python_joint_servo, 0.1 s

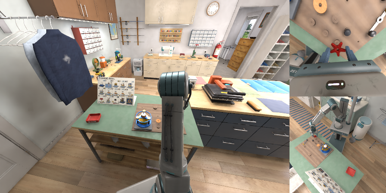R joints 14 28 -29 114 21 43 -77, 436 -270 920, 0 1 -100, 38 -92 -1, 51. Torso joints 509. Base. Camera 23 123 1541, 78 -26 -57, -31 -95 0
arm.servo_j([0.238, 0.495, -0.500, 1.982, 0.362, 0.751, -1.351])
arm.gripper.move(0.051)
torso.move(0.509)
base.move(0.000, 0.000, 0.000)

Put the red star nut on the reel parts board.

arm.servo_j([0.240, 0.500, -0.497, 1.984, 0.366, 0.743, -1.353])
arm.gripper.move(0.041)
